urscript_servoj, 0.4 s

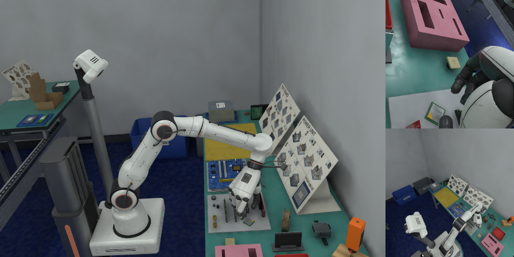R joints -7 29 87 -62 114 104, 577 -45 50, -1 0 -100, -65 -76 0, 27, tips 23 33 155, 23 100 156, 9 62 106, -14 57 94, -30 56 85. Torso joints 429. Base. Camera 460 -1164 1048, -6 89 -46, 100 3 -9
servoj([-0.1198, 0.5029, 1.5162, -1.0789, 1.9895, 1.8220])
rq_move(205)
set_thumb([0.023, 0.033, 0.155])
set_index([0.023, 0.100, 0.156])
set_middle([0.009, 0.062, 0.106])
set_ring([-0.014, 0.057, 0.094])
set_little([-0.030, 0.056, 0.085])
set_torso([0.429])
set_base([0.000, 0.000, 0.0000])

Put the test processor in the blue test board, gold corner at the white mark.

servoj([-0.1196, 0.5428, 1.5604, -1.0217, 1.8761, 1.9150])
set_thumb([0.023, 0.033, 0.154])
set_index([0.024, 0.100, 0.156])
set_middle([0.009, 0.062, 0.105])
set_ring([-0.014, 0.057, 0.093])
set_base([0.000, 0.000, -0.0004])
